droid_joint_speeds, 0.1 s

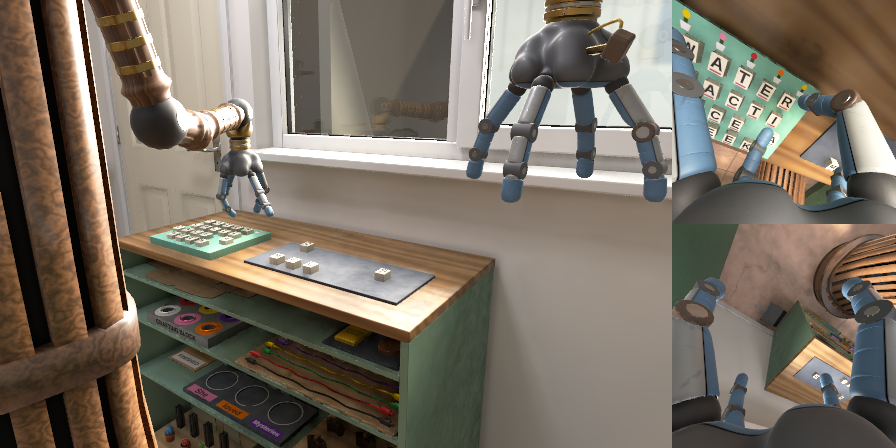R joints 87 87 -121 132 66 -70 -40, 415 -417 320, 0 0 -100, 0 100 0, 195, tips 0 -110 179, 109 0 179, 0 109 179, -109 0 179. L joints 5 12 32 86 -6 -96 139, 543 522 99, 1 1 -100, 100 -6 1, 59, tips 0 41 181, 143 0 160, 0 -38 180, -145 0 159. Torso joints 621. Base. Camera -180 -648 419, 66 70 -26, 73 -69 -1

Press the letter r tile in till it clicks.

[-0.01, 0.00, 0.00, -0.01, 0.00, 0.00, 0.00, 0.00, 0.000, 0.000, 0.000, 0.000, 0.000, 0.000, 0.000, 0.000, 0.000, 0.000, 0.000, 0.000, 0.13, 0.06, -0.09, 0.44, -0.07, -0.58, -0.79, 0.59, 0.000, 0.000, 0.000, 0.013, 0.000, -0.002, 0.000, 0.000, 0.000, 0.000, 0.000, 0.000, 0.000, 0.000, 0.000, 0.00]
